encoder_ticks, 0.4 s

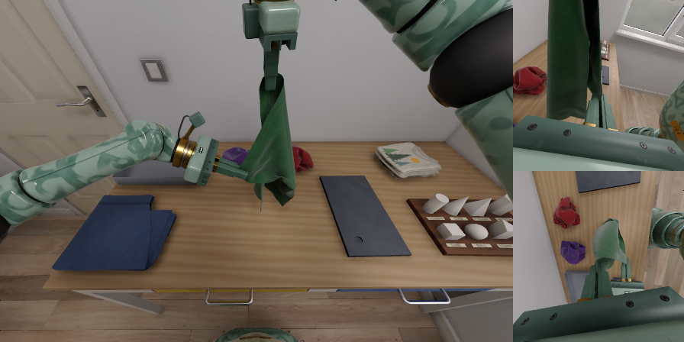R joints 114 6 -69 69 153 -151 -152, 513 -26 470, 15 -1 -99, -98 -16 -14, 2. L joints 70 47 -68 111 129 -54 -31, 443 35 286, -1 -90 -44, -100 1 1, 2. Torso joints 340. Base. Head 0 46. Camera 146 0 597, 70 0 -72, 0 -100 0
3345,2120,1262,2830,3787,329,315,2,2845,2586,1279,3313,3512,1438,1694,2,340,0,0,2048,2047,2569

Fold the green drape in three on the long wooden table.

3346,2128,1260,2834,3772,347,342,0,2858,2589,1275,3313,3505,1432,1708,4,340,0,0,2048,2047,2569
